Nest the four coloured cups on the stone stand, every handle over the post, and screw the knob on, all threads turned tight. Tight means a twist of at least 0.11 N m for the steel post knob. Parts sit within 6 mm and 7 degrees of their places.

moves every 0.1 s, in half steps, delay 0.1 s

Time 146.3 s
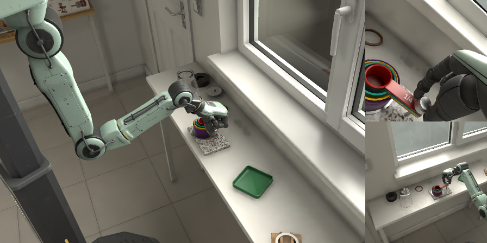C539 R503741530500600500589500545000t503542649i535569651m508553589r487549578e399707487

Rt509502499i495499498
Rt510502499i493499498
Rt512503499i493499499
Rt512504499i493498499
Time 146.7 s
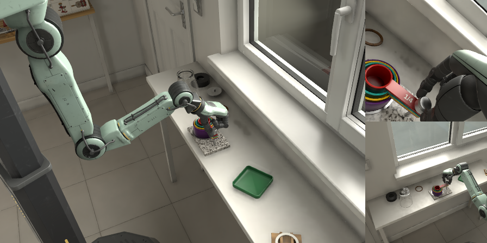C539 R503741530500600500589500545007t510537649i528574650m508553589r487549579e399707487

Rt511505499i493497499
Rt509506498
Rt505500499i497501500r500500501
Rt503497499i499504500
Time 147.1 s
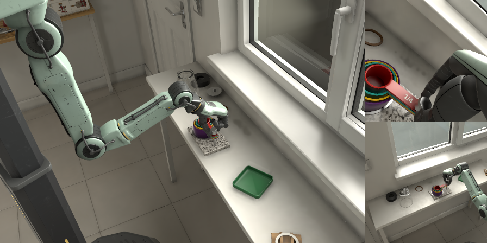C539 R503741530500600500589500545011t519535649i521577651m508553589r487549579e399707487

Rt502496500i499505500
Rt497498500i503504500
Rt489501500i510500500
Rt483506500i516494500
